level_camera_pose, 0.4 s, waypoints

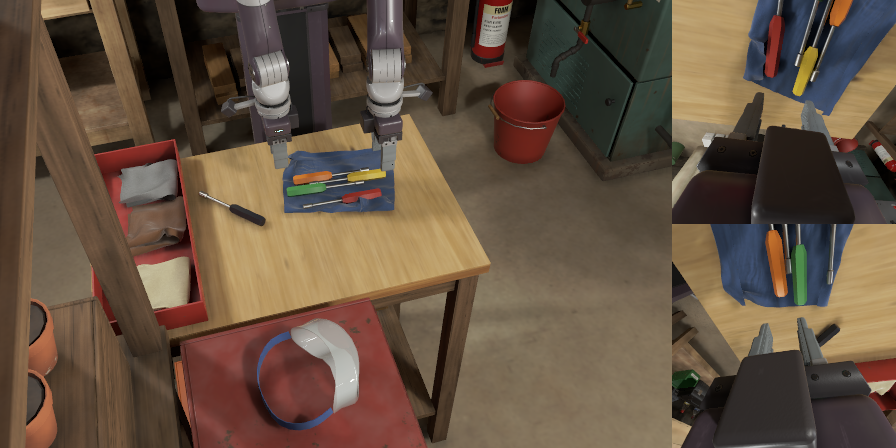R -147 981 1100, 0 100 2, 23 2 -97, 37. L 72 979 1093, 0 100 0, -23 0 97, 55. Base. Camera 1874, -2 74 68, 100 3 0
R463745525500600502523502403037 L518745523500600500477500597055 B500500500

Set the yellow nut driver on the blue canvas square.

R468751526500600502522502402031 L515750526500600500479500598044
